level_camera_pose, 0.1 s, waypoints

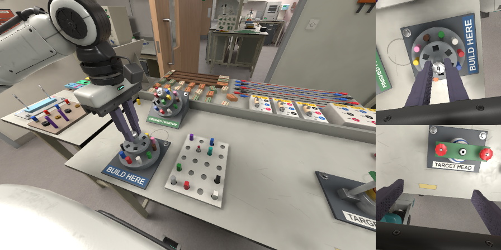R 399 179 48, 0 100 0, 93 0 -36, 128. L -164 274 256, 0 100 0, -36 0 -93, 22. Base. Head 21 43. Camera 381, 0 68 73, 100 0 0
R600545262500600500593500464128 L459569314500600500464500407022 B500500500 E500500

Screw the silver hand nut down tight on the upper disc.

L459569314500600500418500443000 E502500
